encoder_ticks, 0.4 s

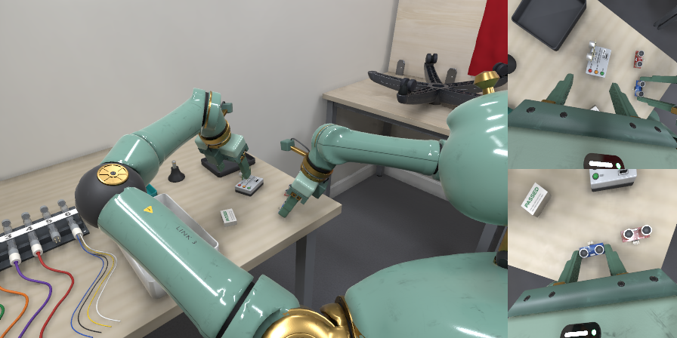R joints 124 -12 -88 61 115 -79 32, 621 209 16, 19 43 -88, 91 -42 -1, 44. L joints -22 126 55 87 -88 80 -29, 686 340 86, 37 -21 -91, -52 -85 -1, 68. Torso joints 59. Camera -53 278 514, 87 1 -50, -1 -100 -4
3463,1911,1049,2746,3356,1154,2408,44,1796,3476,2676,3033,1044,2957,1716,68,59

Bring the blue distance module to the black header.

3488,1906,1066,2739,3367,1123,2378,30,1795,3476,2676,3034,1044,2955,1717,68,59
